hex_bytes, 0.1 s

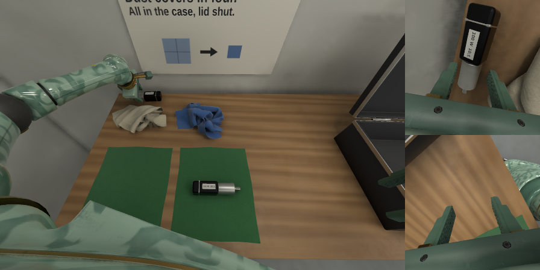R 378 320 75, 0 100 0, -39 0 -92, 58. L -290 466 566, -3 88 47, 5 47 -88, 48. Base. Head 17 54. Camera 513, 0 81 58, 100 0 0

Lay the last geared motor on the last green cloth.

8008008008008008007947FC802821800800800907800800800800800
